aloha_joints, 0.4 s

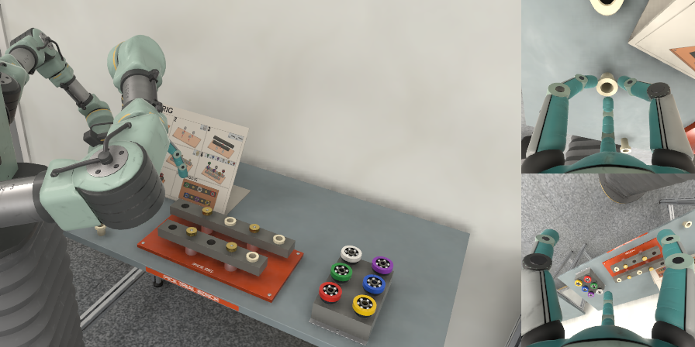R joints 103 11 -75 106 -118 129 143, 383 15 445, 0 0 -100, 0 100 0, 142, tips 0 -82 147, 71 41 147, -71 41 147. L joints 69 97 -127 86 -89 38 -4, 156 661 43, 0 0 -100, 92 40 0, 35, tips 0 25 147, 23 -13 147, -22 -13 147. Torso joints 496. Base. Camera 512 -812 971, 10 85 -52, 100 -7 6
[1.201, 1.697, -2.212, 1.503, -1.550, 0.656, -0.076, 0.25, 0.000, 0.025, 0.147, 0.023, -0.013, 0.147, -0.022, -0.013, 0.147, 1.806, 0.196, -1.310, 1.855, -2.060, 2.243, 2.494, 1.00, 0.000, -0.082, 0.147, 0.071, 0.041, 0.147, -0.071, 0.041, 0.147, 0.496, 0.000, 0.000, 0.000]

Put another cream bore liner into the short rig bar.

[1.193, 1.672, -2.240, 1.483, -1.509, 0.617, -0.080, 0.09, 0.000, 0.012, 0.142, 0.006, -0.003, 0.140, -0.005, -0.002, 0.139, 1.806, 0.195, -1.311, 1.854, -2.060, 2.243, 2.495, 1.00, 0.000, -0.082, 0.147, 0.071, 0.041, 0.147, -0.071, 0.041, 0.147, 0.496, 0.000, 0.000, 0.000]
